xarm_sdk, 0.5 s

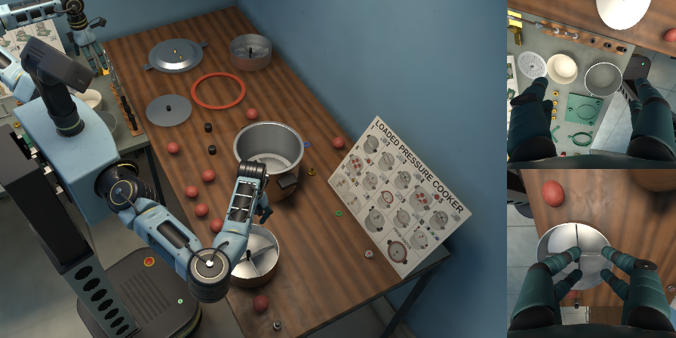R 351 -347 151, 1 1 -100, 97 -24 1, 26, tips 19 -21 131, 19 21 131, -19 21 131, -19 -22 131. L 290 443 301, 0 0 -100, 0 -100 0, 112, tips 19 66 131, 19 -66 131, -19 -66 131, -19 66 131. Base. Camera -107 -887 1282, 40 47 -78, 76 -65 0
right.set_servo_cartesian([351.3, -347.5, 151.2, 179.3, -0.6, 76.1])
right.set_gripper_position(197)
right.move_thumb(18.6, -21.0, 131.1)
right.move_index(18.6, 21.1, 131.0)
right.move_middle(-18.6, 20.9, 131.0)
right.move_ring(-18.6, -21.5, 130.8)
left.set_servo_cartesian([289.9, 443.3, 300.7, 179.9, 0.1, 0.0])
left.set_gripper_position(850)
left.move_thumb(18.6, 66.1, 131.0)
left.move_index(18.6, -66.2, 131.0)
left.move_middle(-18.6, -66.2, 131.0)
left.move_ring(-18.6, 66.1, 131.0)
base.move(0.0, 0.0, 0.0)

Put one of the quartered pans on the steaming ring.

right.set_servo_cartesian([302.9, -383.9, 95.5, 179.8, 0.0, 76.0])
right.move_index(18.6, 21.6, 130.3)
right.move_middle(-18.6, 20.8, 131.0)
right.move_ring(-18.6, -21.9, 131.1)
left.set_servo_cartesian([289.3, 443.2, 300.8, 179.9, 0.1, 0.0])
base.move(0.0, -0.1, 0.0)
